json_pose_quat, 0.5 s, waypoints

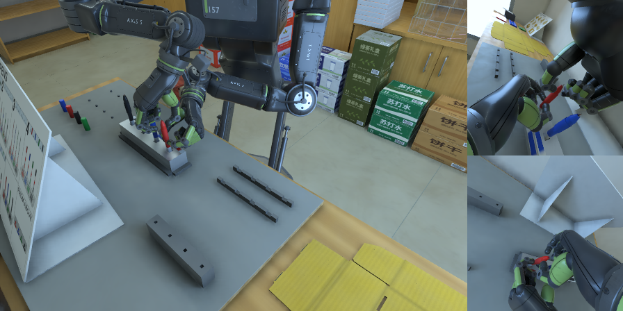R 490 -37 939, -4 3 -100, 76 -64 -5, 8, tips 18 31 107, 18 63 108, 6 44 73, -10 41 62, -22 40 58. L 495 -34 898, 81 -44 -39, -48 -88 0, 0, tips 18 -36 107, 19 -56 108, 6 -45 63, -10 -43 56, -22 -41 51. Base. Camera 981 314 1361, -71 -26 -66, -32 95 -3
{"right": {"position": [0.490, -0.037, 0.939], "rotation": [0.022, -0.907, -0.421, 0.009], "gripper": 0.008, "thumb": [0.018, 0.031, 0.107], "index": [0.018, 0.063, 0.108], "middle": [0.006, 0.044, 0.073], "ring": [-0.010, 0.041, 0.062], "little": [-0.022, 0.040, 0.058]}, "left": {"position": [0.495, -0.034, 0.898], "rotation": [0.138, 0.807, -0.206, 0.536], "gripper": 0.000, "thumb": [0.018, -0.036, 0.107], "index": [0.019, -0.056, 0.108], "middle": [0.006, -0.045, 0.063], "ring": [-0.010, -0.043, 0.056], "little": [-0.022, -0.041, 0.051]}, "base": [0.000, 0.000, 0.000]}

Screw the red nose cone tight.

{"right": {"middle": [0.006, 0.044, 0.074], "ring": [-0.010, 0.041, 0.065], "little": [-0.022, 0.039, 0.060]}, "left": {"rotation": [0.138, 0.808, -0.206, 0.535], "thumb": [0.019, -0.039, 0.106], "index": [0.020, -0.052, 0.105], "middle": [0.007, -0.045, 0.063], "ring": [-0.011, -0.043, 0.055], "little": [-0.021, -0.041, 0.052]}}
